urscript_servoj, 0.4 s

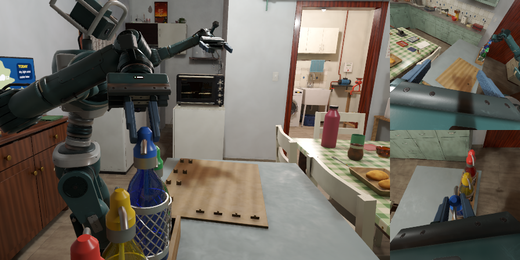R joints 109 130 -80 113 -135 99 59, 115 -729 307, -3 -71 -71, -100 4 0, 27. L joints 105 13 -72 37 -37 80 -59, 596 -10 500, -4 -93 -37, -100 4 0, 110. Torso joints 479. Base. Camera 37 -1167 421, 35 91 -23, 93 -36 2
servoj([1.9104, 2.2697, -1.3962, 1.9780, -2.3640, 1.7268, 1.0353]) # right
rq_move(193) # right
servoj([1.8275, 0.2296, -1.2645, 0.6502, -0.6512, 1.3967, -1.0283]) # left
rq_move(0) # left
set_torso([0.479])
set_base([0.000, 0.000, 0.0000])

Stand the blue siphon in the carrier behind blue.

servoj([1.8853, 2.2879, -1.3762, 1.9959, -2.3510, 1.7344, 1.0540]) # right
rq_move(219) # right
servoj([1.8262, 0.2325, -1.2646, 0.6532, -0.6512, 1.3963, -1.0277]) # left
